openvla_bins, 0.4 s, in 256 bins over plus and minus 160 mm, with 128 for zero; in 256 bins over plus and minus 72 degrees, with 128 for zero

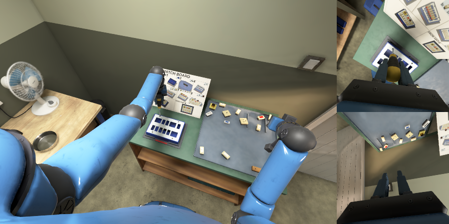R 459 38 638, 38 -18 91, -87 -39 29, 26. L -59 -65 955, -1 60 80, 99 -10 8, 30. Base. Camera 945, 0 -60 -80

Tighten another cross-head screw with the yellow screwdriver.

128 128 128 128 128 128 71 128 128 128 128 131 132 1 128 128 128
